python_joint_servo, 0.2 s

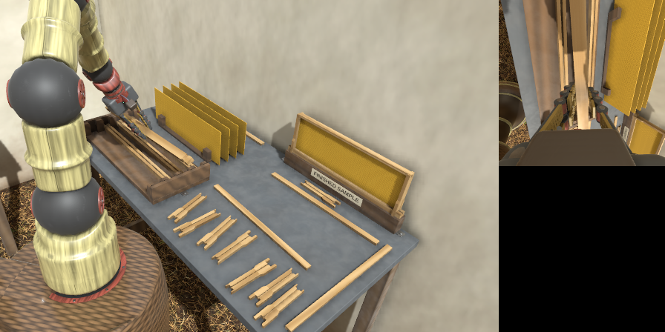R joints -21 3 43 91 -45 34 0, 618 110 168, 38 -27 -88, 75 -47 47, 24. Torso joints 268. Base. Camera -506 -417 895, 81 11 -58, 19 -98 8
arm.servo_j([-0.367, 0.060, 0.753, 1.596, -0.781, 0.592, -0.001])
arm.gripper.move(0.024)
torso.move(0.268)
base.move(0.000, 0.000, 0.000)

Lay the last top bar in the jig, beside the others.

arm.servo_j([-0.487, 0.006, 0.931, 1.523, -1.151, 0.671, 0.433])
arm.gripper.move(0.013)
